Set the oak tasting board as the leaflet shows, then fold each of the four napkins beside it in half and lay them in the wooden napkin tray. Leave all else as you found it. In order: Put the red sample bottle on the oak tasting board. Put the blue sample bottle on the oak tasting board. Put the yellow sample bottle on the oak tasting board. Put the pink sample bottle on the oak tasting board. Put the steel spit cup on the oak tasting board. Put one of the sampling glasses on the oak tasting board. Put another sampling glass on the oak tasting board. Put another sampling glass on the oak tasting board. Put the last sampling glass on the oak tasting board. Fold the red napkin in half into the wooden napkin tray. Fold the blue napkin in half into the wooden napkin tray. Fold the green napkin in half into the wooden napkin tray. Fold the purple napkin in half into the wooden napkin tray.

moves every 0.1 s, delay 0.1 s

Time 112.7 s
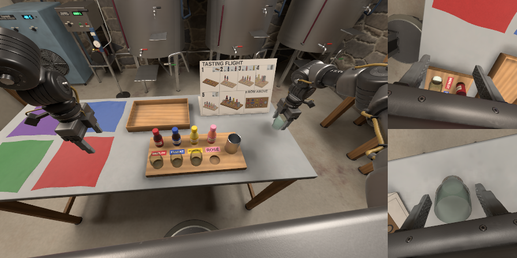C550 R614646381500600500512500401078e615550324 L413604322500600500488500599076e367515286

hold
hold
R500500500500500500496
hold
R500500500500500500496
R500500500500500500496
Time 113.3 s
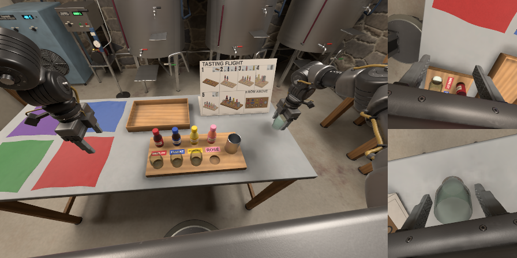C550 R614646381500600500512500401074e614551324 L413604322500600500488500599076e367515286

hold
R500500499500500500496
R499499499500500500496
hold
R500499500500500500496
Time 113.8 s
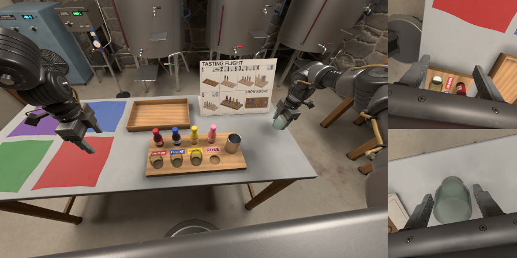C550 R614646381500600500512500401070e615551324 L413604322500600500488500599076e367515286

hold
R500500500500500500496
hold
R500500500500500500496
R500500500500500500496
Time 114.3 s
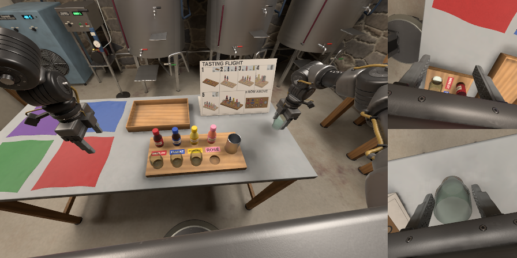C550 R614646381500600500512500401062e614551324 L413604322500600500488500599076e367515286

hold
R500500500500500500496
hold
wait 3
R500500500500500500496
hold
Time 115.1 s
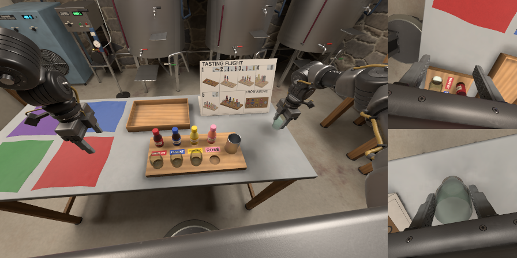C550 R614646381500600500512500401058e614551324 L413604322500600500488500599076e367515286

R500500500500500500496
hold
R500500500500500500496
R500500500500500500505
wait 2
R500496500
R500491500
R500482500
R500475499
